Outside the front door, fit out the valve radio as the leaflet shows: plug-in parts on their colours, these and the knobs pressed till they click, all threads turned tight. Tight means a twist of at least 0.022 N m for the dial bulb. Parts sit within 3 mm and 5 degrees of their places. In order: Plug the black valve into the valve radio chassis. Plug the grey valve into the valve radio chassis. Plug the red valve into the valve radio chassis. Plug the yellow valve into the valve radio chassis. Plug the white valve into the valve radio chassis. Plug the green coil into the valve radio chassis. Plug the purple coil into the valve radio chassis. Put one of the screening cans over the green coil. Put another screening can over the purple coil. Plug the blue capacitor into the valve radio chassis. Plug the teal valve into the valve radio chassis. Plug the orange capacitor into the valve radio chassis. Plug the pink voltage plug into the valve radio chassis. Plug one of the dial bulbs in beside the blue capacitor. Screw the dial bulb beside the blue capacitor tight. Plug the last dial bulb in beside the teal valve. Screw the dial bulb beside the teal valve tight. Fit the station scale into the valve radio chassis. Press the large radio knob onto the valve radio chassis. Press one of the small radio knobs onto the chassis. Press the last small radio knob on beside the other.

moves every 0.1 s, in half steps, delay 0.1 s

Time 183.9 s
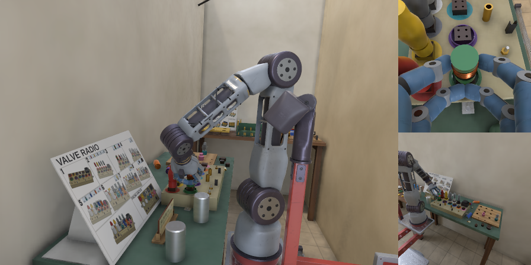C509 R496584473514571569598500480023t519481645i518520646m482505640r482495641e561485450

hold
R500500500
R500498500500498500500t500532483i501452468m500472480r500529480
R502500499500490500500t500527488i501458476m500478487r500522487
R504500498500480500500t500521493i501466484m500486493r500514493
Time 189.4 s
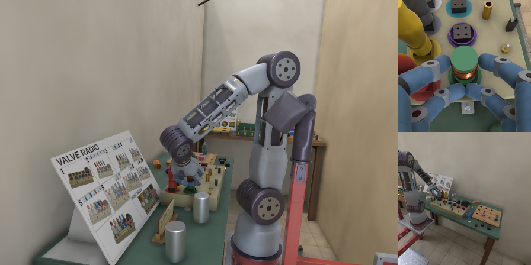C509 R496583473514571569598500480030t518477646i518523647m482508642r482493642e561485450

R500424500500508504500t500496500i500504500m500506501r500494501
R498408501499520512500t500495500m500514503r500486503
R494410505499538522500t500497500m500515504r500485504
R488422512499554531500m500512503r500487503
R481438520501564535500m500507502r500492502
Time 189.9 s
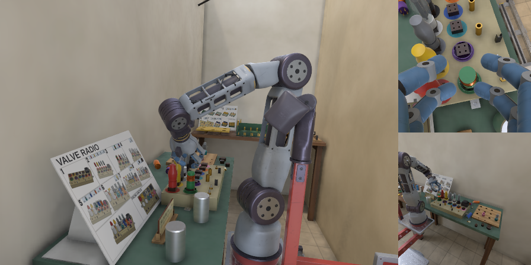C509 R495562474520574564589513457038t518473647i518527647m482522646r482478645e570486451

R473452528501566535500m500504501
R465470534503566534500
R461484540503566534500
R461498540504566531500m500501500
R463508539505566531500
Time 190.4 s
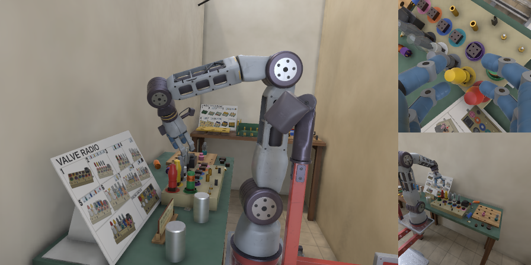C509 R487555482530582550543535417038t518473647i518527647m482526646r482474646e560485448

R465514538507566530500
R467516538507566530500
R470516539506566528500
R472516540507568525500
R475516541507568525500
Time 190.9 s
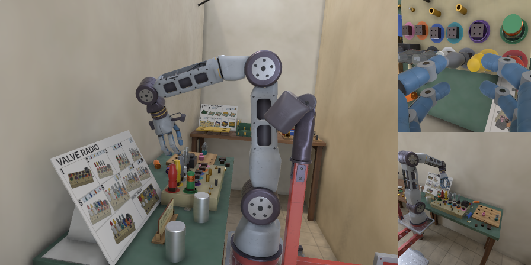C509 R478559492534587535479543412038t518473647i518527647m482527646r482474646e547485450

R477518540509568524500
R478516539508570523500
R480518538508570521500
R482516542507570519500
R484516541508570518500
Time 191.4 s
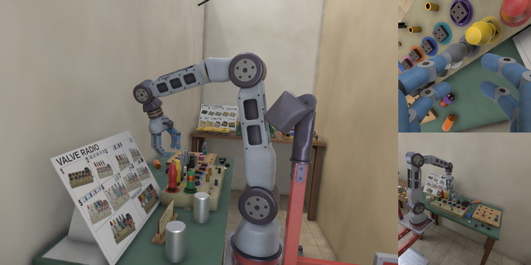C509 R473564501533592519425538446038t518473647i518527647m482527646r482474646e538486456

R484516541508570518500
R485516538508570516500
R486518540507572514500
R486518540509572514500
R488516541508572512500
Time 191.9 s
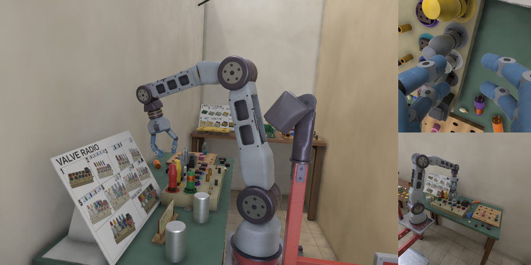C509 R469568511528596506404528505038t518473647i518527647m482527646r482474646e531488462

R488516541505572511500
R490518540505572511500
R490518540505572511500
R490516540504572509500
R491518542503572507500
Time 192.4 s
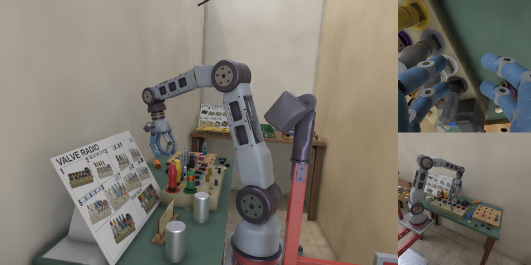C509 R466573521519598494425518563038t518473647i518527647m482527646r482474646e527491470

R491518542503574507500
R493518541503574507500
R495518540501572506500
R494520543498572505500
R496520544498574505500
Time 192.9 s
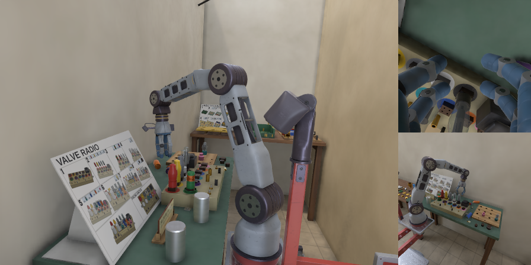C509 R463577531507599486478515596038t518473647i518527647m482527646r482474646e525493477

R496520544498574505500
R499520545498572505500
R499524545495572504500
R502522546495574503500
R502522547495574503500
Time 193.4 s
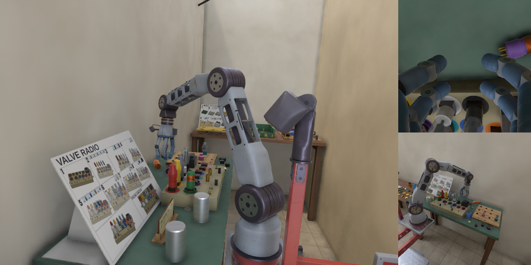C509 R462583543493598483541519589038t518473647i518527647m482527646r482474646e525496485

R503524549493572503500
R505524548492572506500
R507526552491572504500
R509526553489572505500
R512528554489570505500
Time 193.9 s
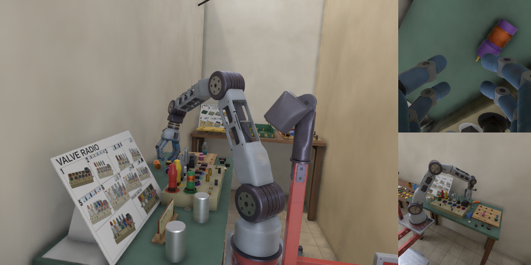C509 R463589556479596484585526545038t518473647i518527647m482527646r482474646e526499492

R515528550489566505500
R513524542490552502500
R511516532495536503500
R506510517498520501500
hold
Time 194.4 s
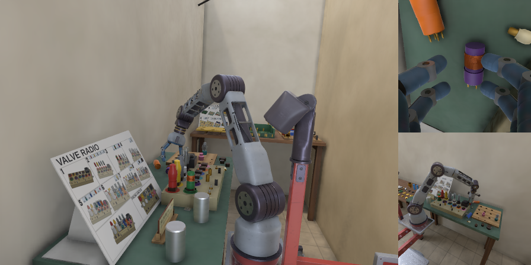C509 R466594566470595488595531506038t518473647i518527647m482527646r482474646e528501497

hold
hold
R502520499498498501500
R503538496
R503548496498498501500
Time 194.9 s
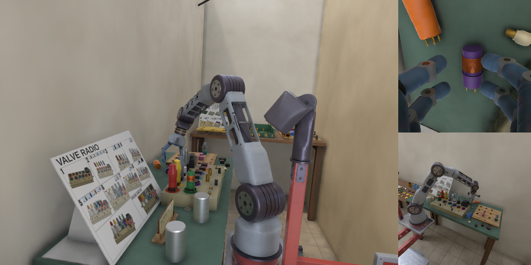C509 R466598565470594487595531505038t518473647i518527647m482527646r482474646e528502499

R502538499t500502500i500497499m500499500r500501500
R501526502t500505500i500494499m500495500r500505500
R500512500t500508500i500494500m500492500r500508500
Rt500505500i500495500m500495500r500504500
Rt500505500i500496500m500495500r500504500
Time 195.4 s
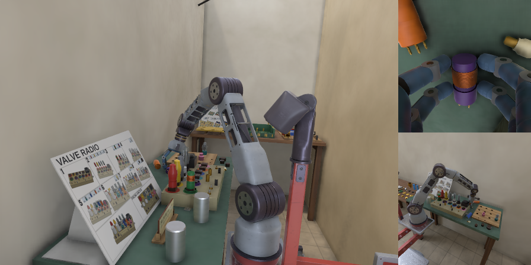C509 R466604565470594486595531506026t518479647i518522647m482522647r482478647e527503501

Rt500501500i500498500m500499500r500501500
Rt500513495i500482493m500481493r500519493
Rt500525488i500466482m500465482r500535482
Rt500532482i500457473m500455472r500545472
hold
hold
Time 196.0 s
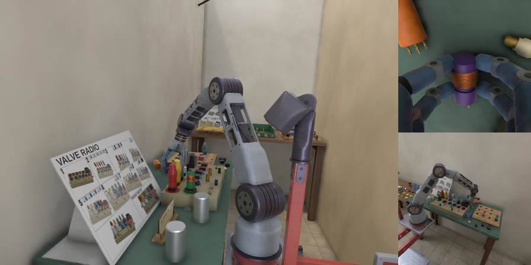C509 R466604565470594486595531506021t518482646i518519646m482520646r482481646e527503500

R500478500i500457474r500543474
R500452500
R500422500
R500408500
R500414500
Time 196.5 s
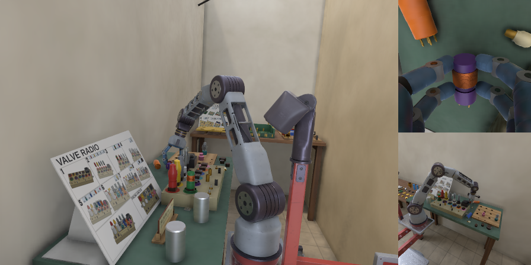C509 R466593565470594487595531506020t518482645i518519646m482520646r482481646e529500496

R500436500
R500466500
hold
hold
R500500500
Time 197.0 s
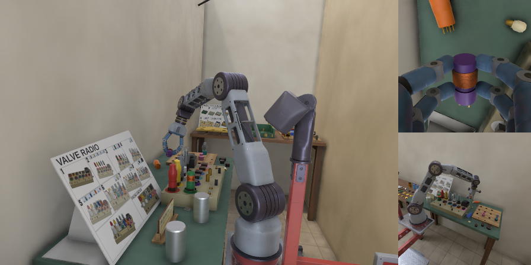C509 R466582565470594487595531506020t518482645i518519646m482520646r482481646e530499494

hold
B500503500
B500515500
R500500500 B500531500
B500547500
B500556500
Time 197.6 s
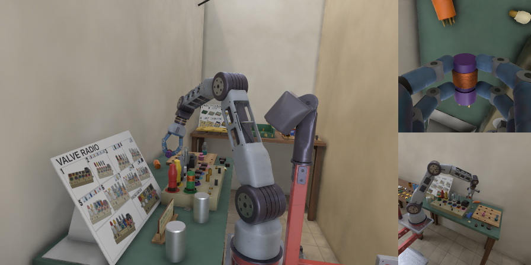C509 R465582557470594486595531506020t518482645i518519646m482520646r482481646e528499484

B500559500
B500556500
B500548500
B500534500
B500517500
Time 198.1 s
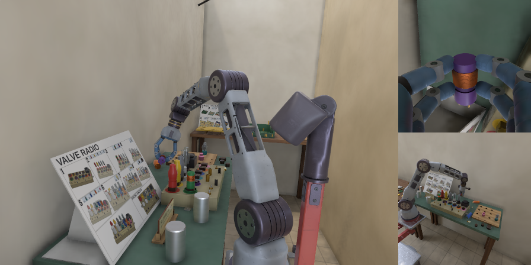C509 R461581530470594487595531506020t518482645i518519646m482520646r482481646e524499458

hold
hold
hold
hold
hold
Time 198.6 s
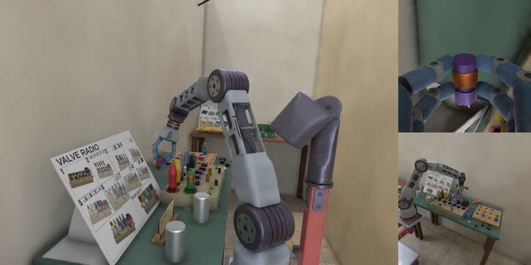C509 R460582528470594486595531506020t518482645i518519646m482520646r482481646e524499457

R502478499
R506454495
R519428484
R534416473500498500500
R553420462496484506500
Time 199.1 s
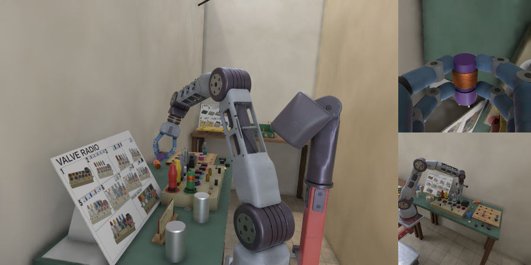C509 R463571526470594487595531506020t518482645i518519646m482520646r482481646e528495452

R563440455493470514500
R562462458491456524500
R555476461491446533500
R550488465495444540500
R547490469500448547500
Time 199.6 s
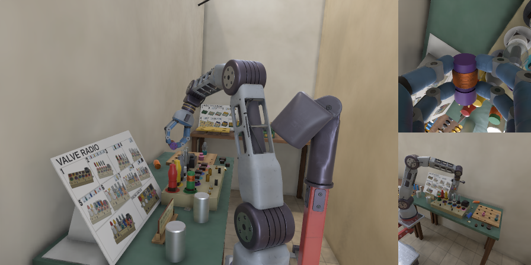C509 R477559515460587470580549534020t518482645i518519646m482520646r482481646e537492447

R545494470504454551500
R544500471508458556500
R542502472516464557500
R540504472521470559500
R540506472525476559500
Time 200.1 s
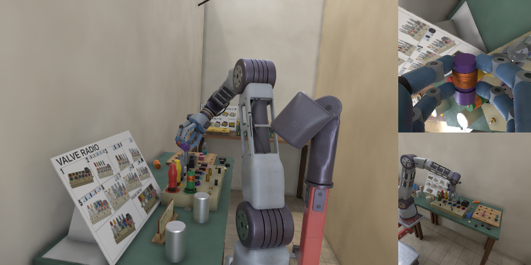C509 R488558507438565457532572562020t518482645i518519646m482520646r482481646e544490445

R540512472530482559500
R538516473536488558500
R536520472540492556500
R534528473544496552500
R531536477547502549500
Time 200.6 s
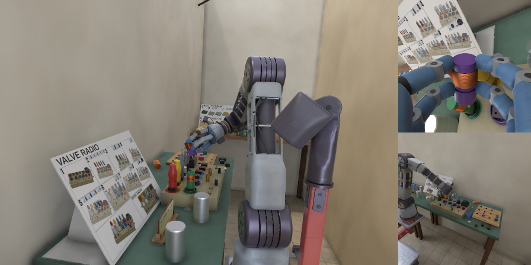C509 R497561500415538463489555583020t518482645i518519646m482520646r482481646e551489441

R526544479550508545500
R519548484551512542500
R512552488550514536500
R507552492547514529500
R505548496530510517500t500529485m500455472
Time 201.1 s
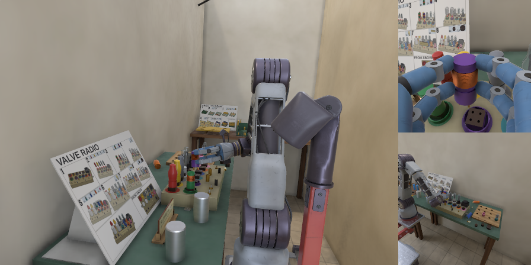C509 R502572496403515483485509598020t518482645i518519646m482520646r482481646e555491447

R502542499514504507500
R500526500
hold
hold
hold
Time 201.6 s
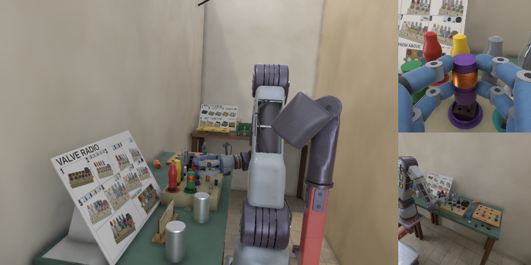C509 R502578496401511488487498599020t518482645i518519646m482520646r482481646e556493452

R500506500499500498500
R497512499498500496500
R497512499
R498508501
R500508500
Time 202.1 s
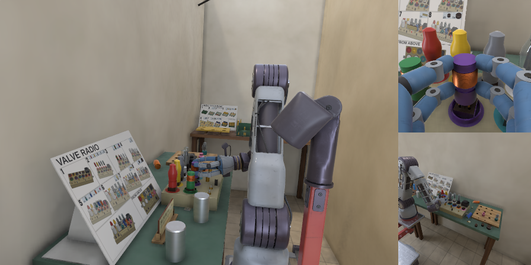C509 R502581496402512488487499599020t518482645i518519646m482520646r482481646e556494453

R500508500
R500508500
R500508500
hold
hold
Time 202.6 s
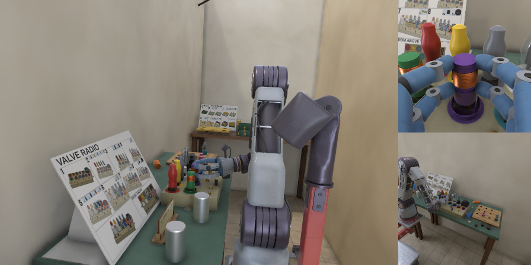C509 R502582496402513488487499599020t518482645i518519646m482520646r482481646e556494455

hold
R500506500
R500512500
R500514500
R500512500
R498512501
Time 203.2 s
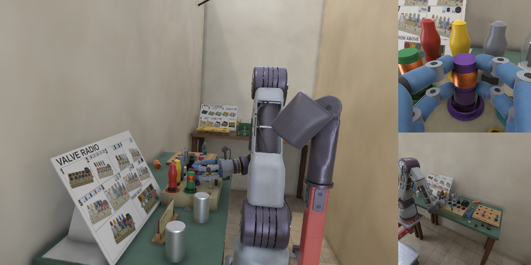C509 R502584496402512488487499599020t518482645i518519646m482520646r482481646e557495457

hold
R500510500t500530483m500456473
hold
R500508500
R500502500
R500496500
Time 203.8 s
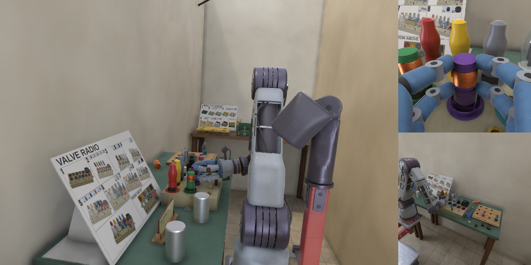C509 R502584496402512488487499599020t519482645i518519646m482520646r482481646e557495457

R502496499
hold
R500496500
hold
Rt500524489i500466482m500465482r500534482
R500498500t500508497i500487496m500487496r500513496
Rt500499500i500500501m500500501r500500501
R500500500i500501500m500501500r500499500
hold
Rt500500499i500500499m500500499r500500499
R502498499t500498499i500502499m500502499r500498499
